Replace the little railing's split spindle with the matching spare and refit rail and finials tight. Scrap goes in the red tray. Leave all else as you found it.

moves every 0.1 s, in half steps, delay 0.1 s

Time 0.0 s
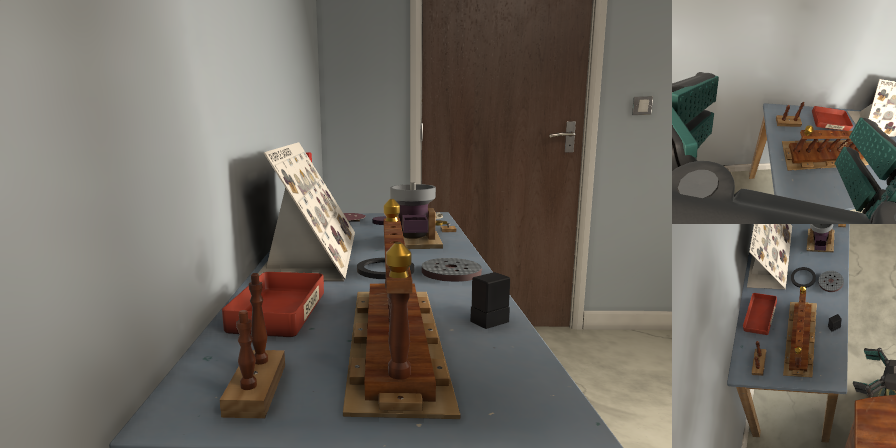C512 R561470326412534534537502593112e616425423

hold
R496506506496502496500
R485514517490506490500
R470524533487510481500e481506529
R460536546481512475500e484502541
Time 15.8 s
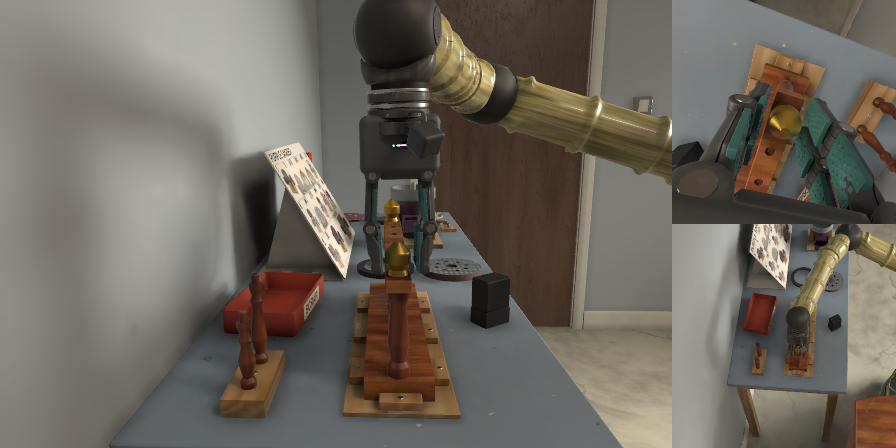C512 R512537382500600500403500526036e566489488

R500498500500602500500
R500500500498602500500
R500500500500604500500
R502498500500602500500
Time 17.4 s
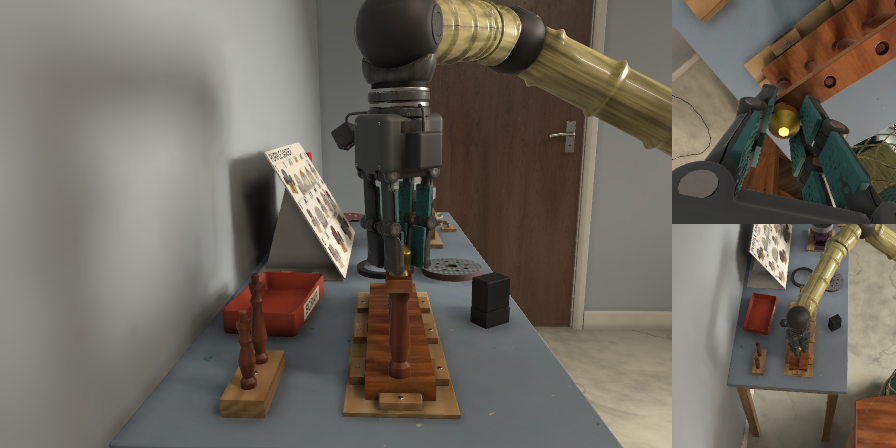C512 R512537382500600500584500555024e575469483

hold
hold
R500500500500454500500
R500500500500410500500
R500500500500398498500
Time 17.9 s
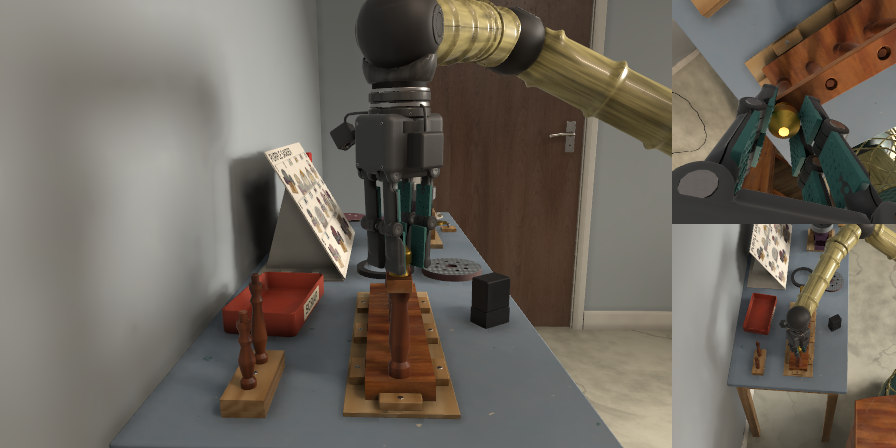C512 R512537382500600500569500573024e573473485

R500500500500396498500
R500500498500394500500
R500500498500394500500e482540507
R500500498500394500500
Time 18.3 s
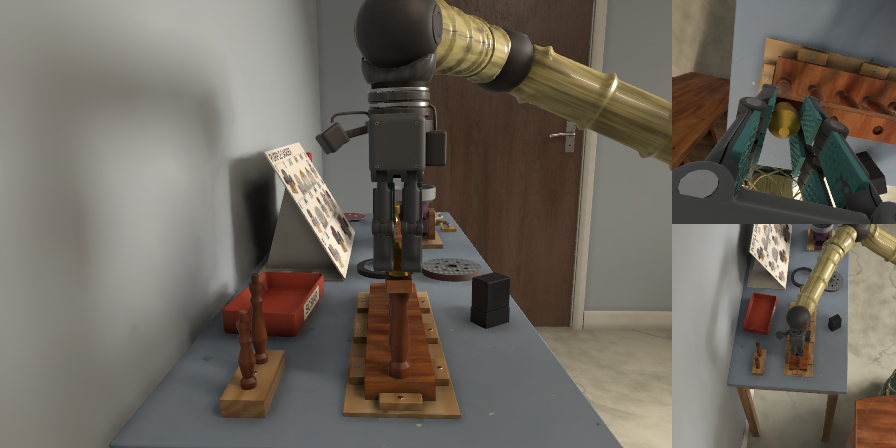C512 R511537382500600500496500600024e570481487

R502500500500396500500
R502500500502396500500
R502500500502396498500e486536503
R500500498500396498500
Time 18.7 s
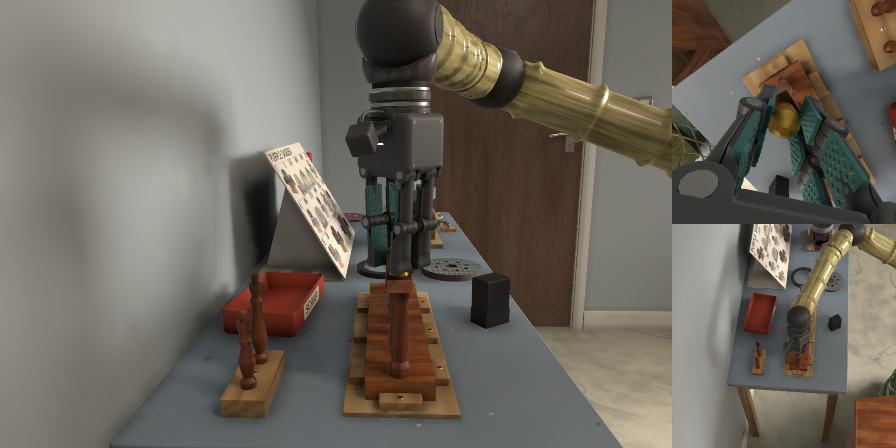C512 R512537382500600500426500567024e567488488

R500500498500394500500
R500500498500394500500
R500500500500396500500
R500500500500396500500e490530502
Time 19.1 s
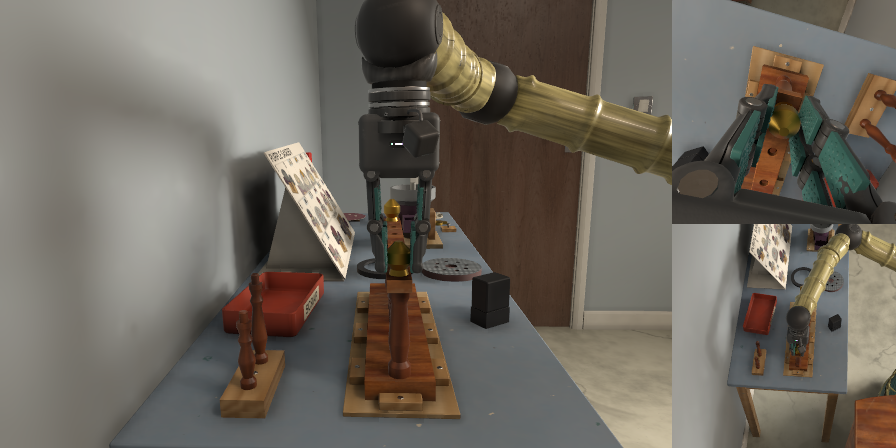C512 R512537382500600500400500504024e565492488

R500500498502396500500
R500500498502396500500
R502500498502394500500e490528498
R502500498500394498500
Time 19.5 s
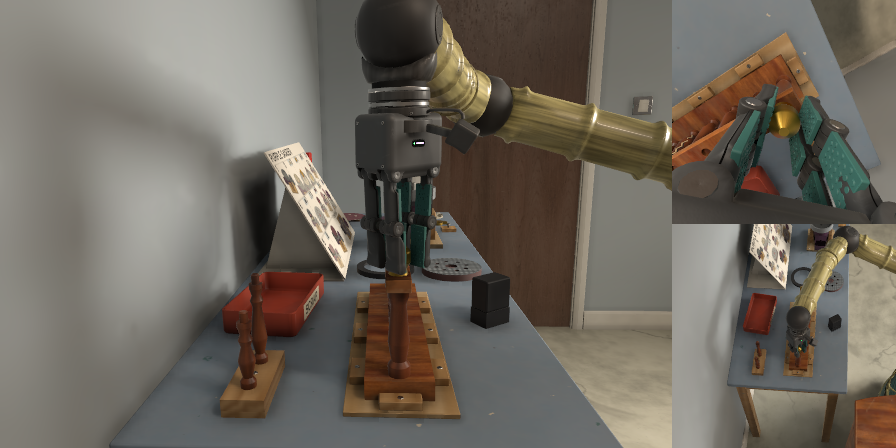C512 R511537382500600500434500425024e563499488

R500500498500396498500
R500500498502400500500
R500500498502400500500
R500500498502400500500e494522498
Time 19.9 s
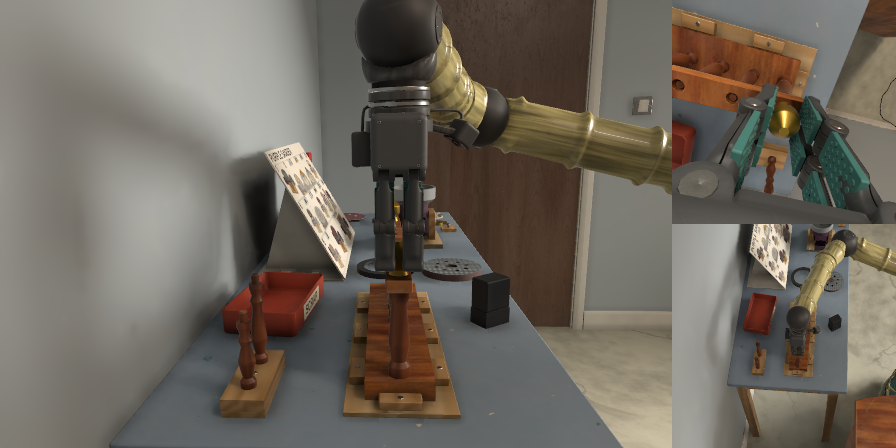C512 R512537382500600500497500400024e562503488

R500500498500400500500
R500500498500400500500
R500500498502422500512
R500500498502464500500e500492496
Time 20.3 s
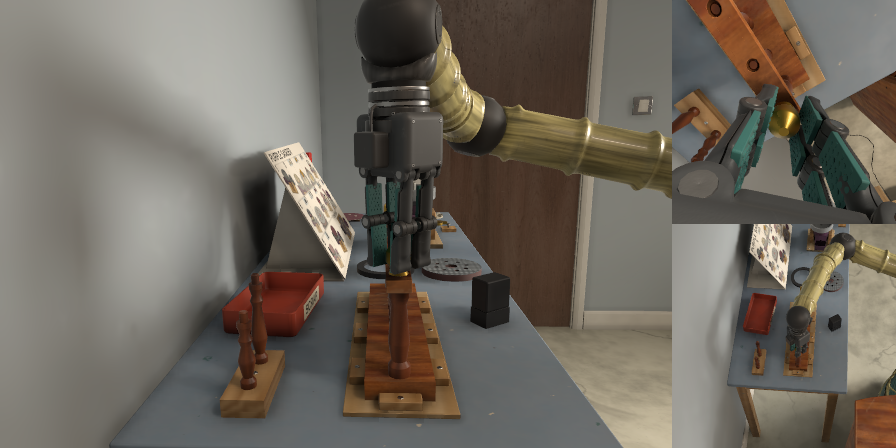C512 R511537382500600500572500430024e561507488

R502500498500516500500e510464502
R502498500498562500500
R500498500500592500500
R498500500500602500500
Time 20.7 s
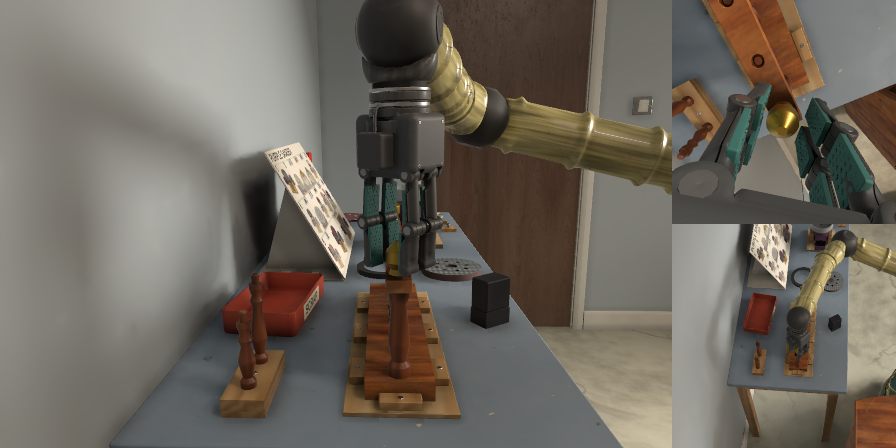C512 R512537382500600500555500416036e562501488

R500498500500604500500
R502498500500604502500
R500500500498604502500
R500500500498604500500e508482504
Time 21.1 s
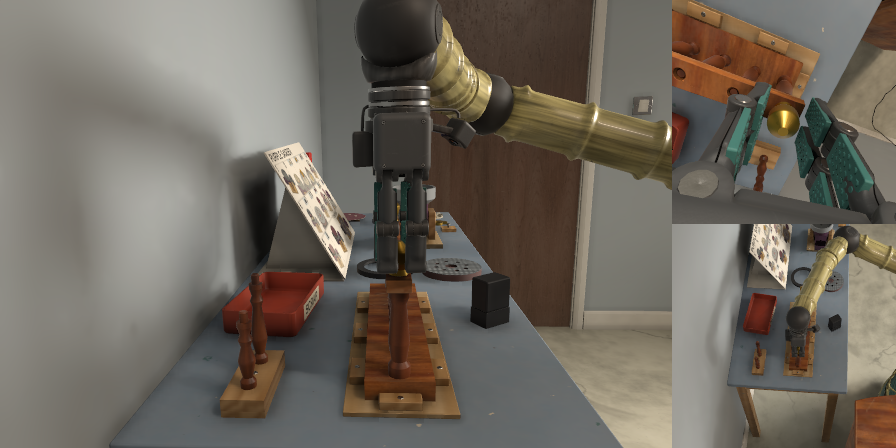C512 R512537382500600501488501401036e564496488

R500498500500602500500
R500498500500604500500
R500500500500604500500
R500500500498604500500
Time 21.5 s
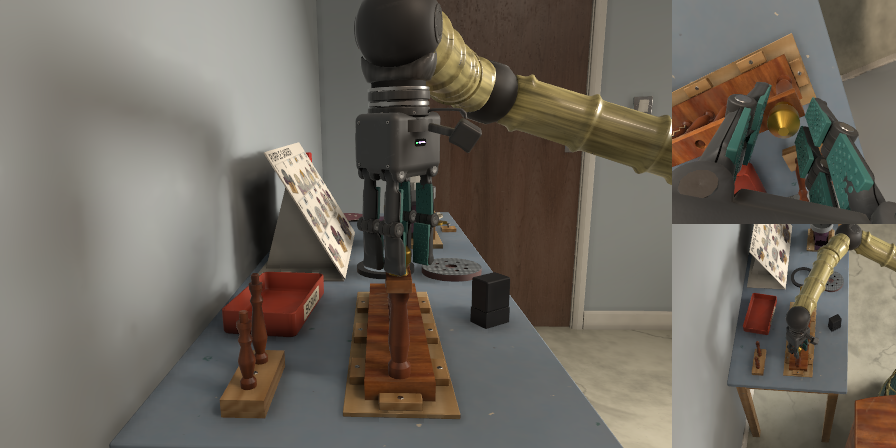C512 R512537382500600501422500438036e566490488

R500500500500604502500
R502498500500604502500e510474496
R502498498500604500500
R500500500498604500500
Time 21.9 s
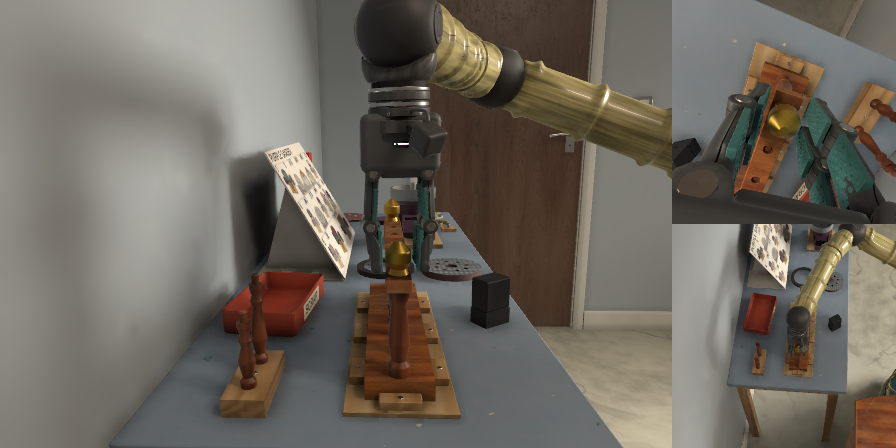C512 R512537382500600500402500522036e569483487

R500498500498604502500
R500498500500604502500
R500500500500604500500
R500500500500604500500
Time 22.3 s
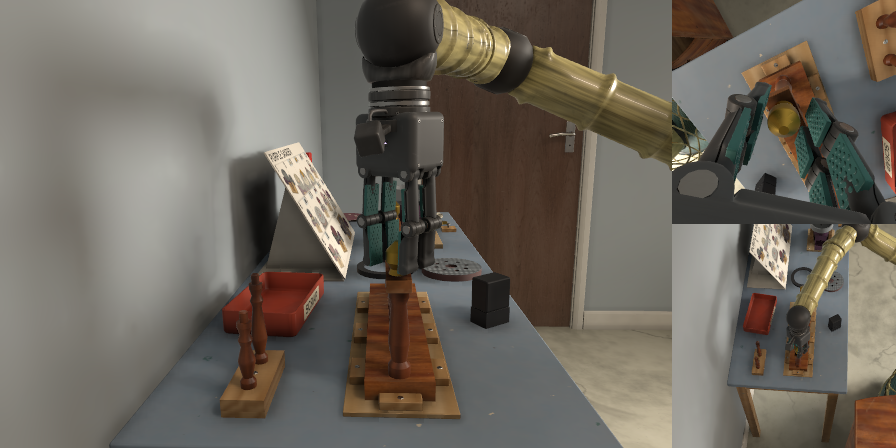C512 R512537382500600500447500585036e572475485

R500498500500604500500
R500498500498604500500
R500500500498608502500e519464487
R500500500500610502500
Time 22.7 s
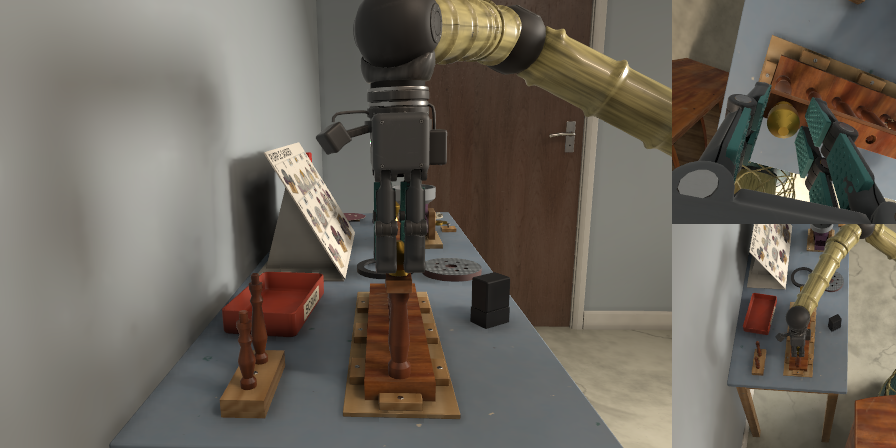C512 R511537382500600500514500599036e575468483

R502498500500608500500
R502498500500588500481
R500498500500548500500
hold
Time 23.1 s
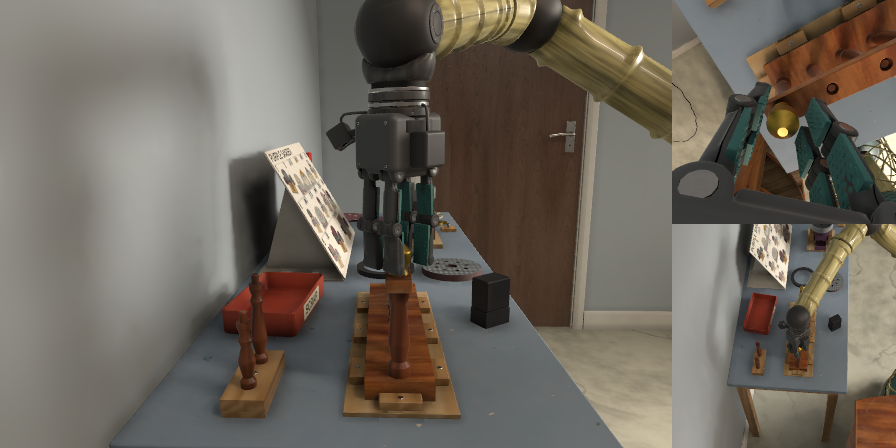C512 R512537382500600500579500562036e580460479

hold
hold
hold
R500500500500500500490
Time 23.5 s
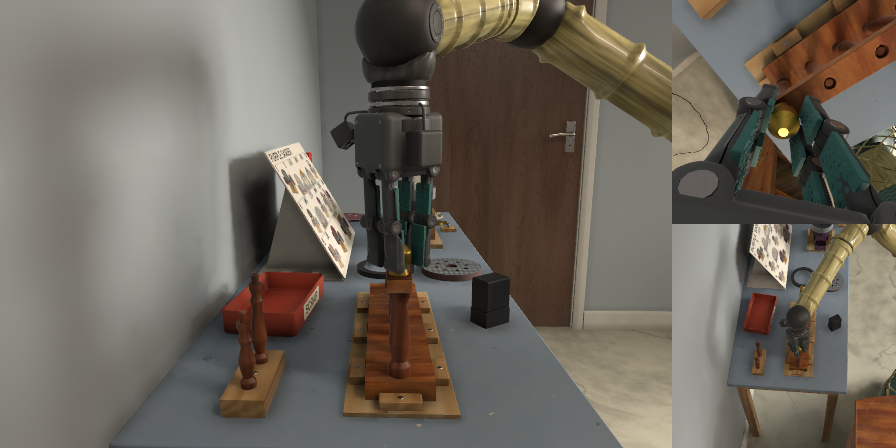C512 R512537382500600500582500557025e580459478

hold
hold
R500500500500454500500
R500500500500406500500
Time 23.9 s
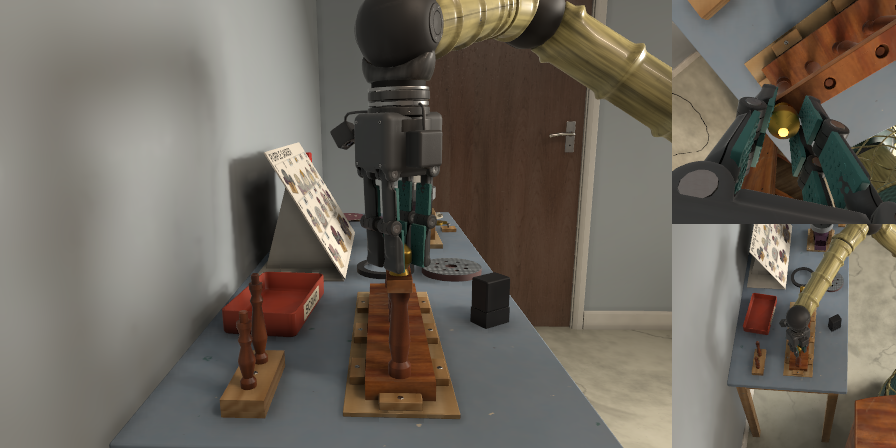C512 R512537382500600500574500567024e580461479

R500500500500390500500
R500500498500390498500
R500500498502392498500
R500500500500394500500
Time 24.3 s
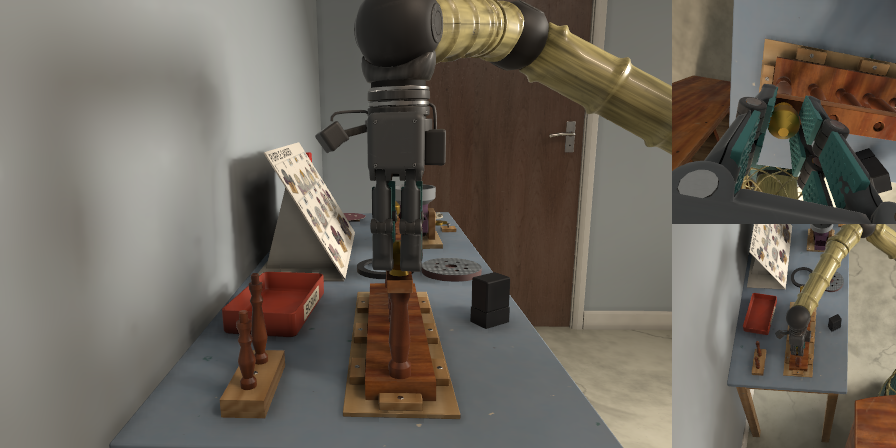C512 R511537382500600500510500599024e576468483

R502500500500396500500e479544515
R502500500502396500500
R500500500502396500500
R500500500502396500500
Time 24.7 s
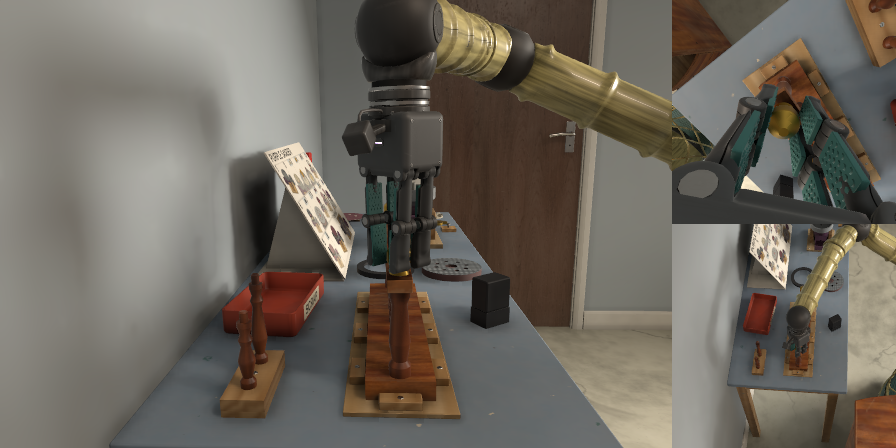C512 R512537382500600500436500577024e572476486

R500500500502394500500
R502500500502396500500
R502500500502396500500e486536507
R500500500502394500500
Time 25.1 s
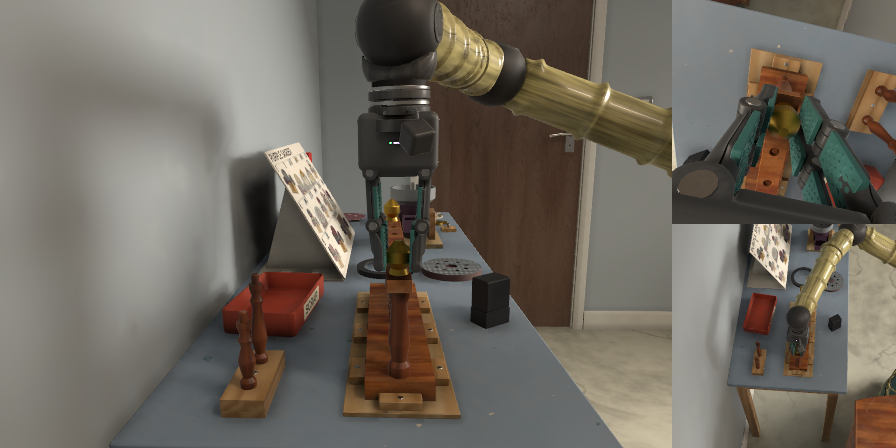C512 R512537382500600500400500509024e569483487

R500500500502394500500
R500500500500396500500
R500500500500396498500
R500500500502394500500
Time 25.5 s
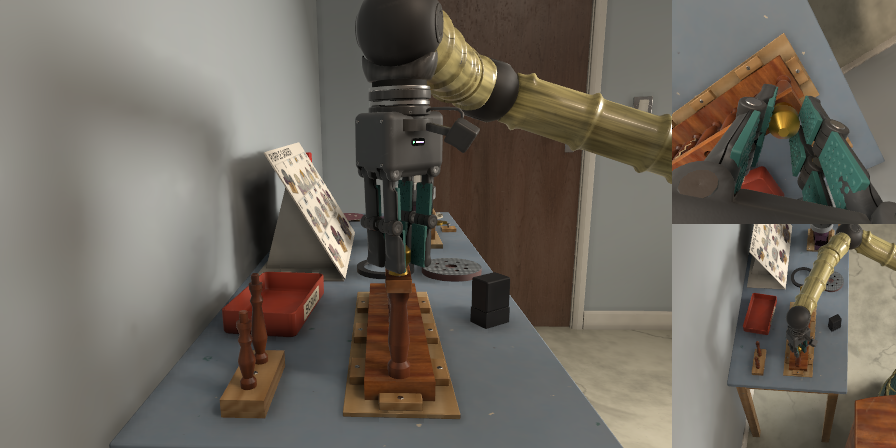C512 R512537382500600500431500427024e566492488

R500500500502394500500e490528500
R500500500502396500500
R500500498502396500500
R500500498502396500500
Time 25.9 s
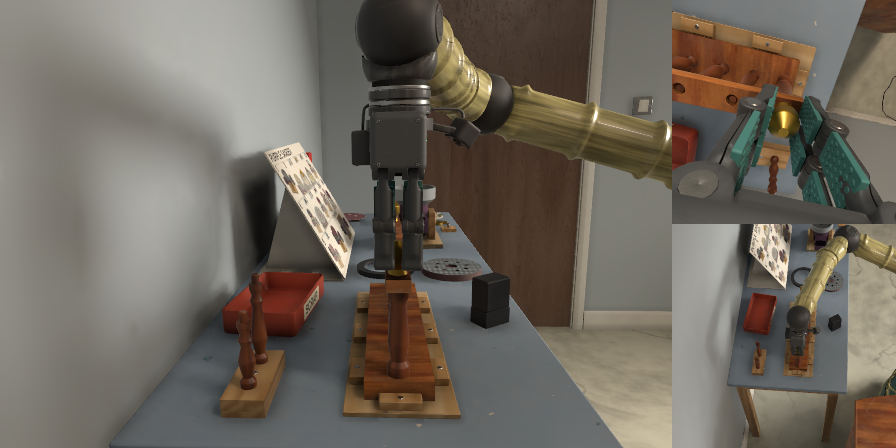C512 R511537382500600500494500400024e564496489

R500500498502394500500e490528498
R500500498500396500500
R500500498500404498500
R500494498500438500500
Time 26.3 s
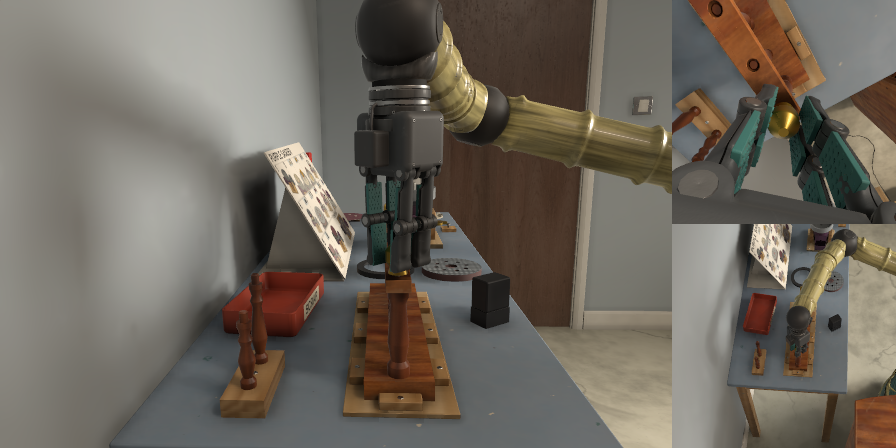C512 R511537382500600500566500425024e562502488

R502488498500476500500
hold
R500496498
hold
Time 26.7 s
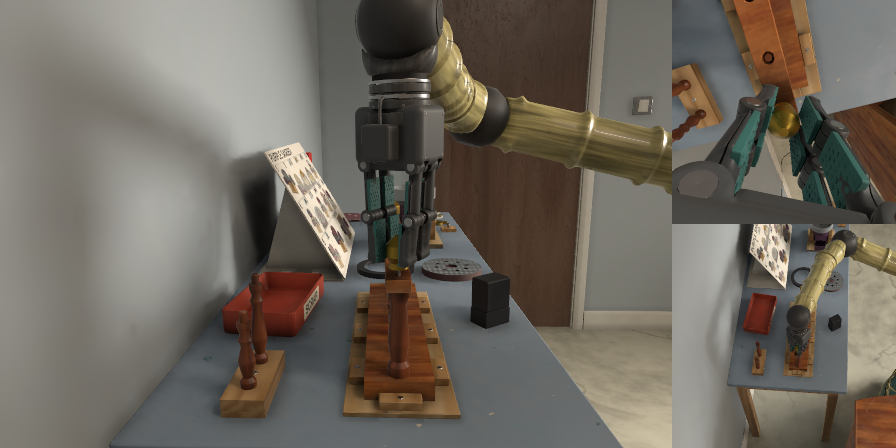C512 R512535382500600500579500439024e562502488

hold
R508484496500510500500
R520470497500520500500
R538462496500528500500
